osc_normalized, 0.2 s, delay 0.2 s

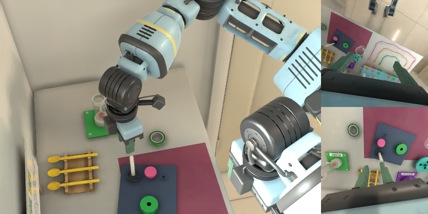R 540 -366 140, 1 1 -100, -6 100 0, 30. L 432 -17 367, 0 0 -100, 0 100 0, 110. Base. Camera 724 257 1087, -25 -57 -78, -91 41 -1

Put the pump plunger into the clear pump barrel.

[0.002, 0.015, -0.011, 0.000, 0.000, 0.000, 0.45, 0.000, 0.000, 0.000, 0.000, 0.000, 0.000, -1.00, 0.000, 0.000, 0.000]
